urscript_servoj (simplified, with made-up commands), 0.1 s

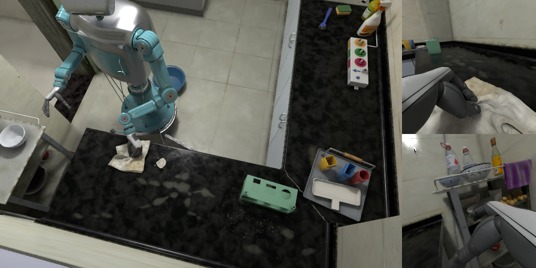R joints -6 16 -7 124 8 -31 68, 491 -175 136, 58 67 -47, 81 -55 23, 96, tips 15 -12 123, 21 106 124, 4 106 125. L joints 22 27 -37 98 -26 -86 133, 541 310 22, 64 1 -77, -10 -99 -10, 7, tips 15 -25 125, 21 -43 123, 4 -51 125. Torso joints 287. Base. Camera 849 875 1449, -37 -17 -91, -39 92 -1
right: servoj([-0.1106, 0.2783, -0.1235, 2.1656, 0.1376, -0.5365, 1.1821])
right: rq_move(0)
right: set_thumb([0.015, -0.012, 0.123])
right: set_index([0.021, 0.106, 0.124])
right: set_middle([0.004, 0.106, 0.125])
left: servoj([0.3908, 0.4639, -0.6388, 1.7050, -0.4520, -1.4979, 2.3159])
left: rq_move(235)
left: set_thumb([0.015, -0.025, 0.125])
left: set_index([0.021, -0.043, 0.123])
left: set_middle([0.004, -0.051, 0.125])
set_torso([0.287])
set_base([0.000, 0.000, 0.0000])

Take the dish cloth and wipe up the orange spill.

right: servoj([-0.1088, 0.2761, -0.1248, 2.1636, 0.1356, -0.5374, 1.1813])
left: servoj([0.3397, 0.5442, -0.5819, 1.7229, -0.4114, -1.4642, 2.3437])
left: rq_move(255)
left: set_thumb([0.015, -0.033, 0.123])
left: set_index([0.021, -0.045, 0.124])
left: set_middle([0.004, -0.052, 0.125])
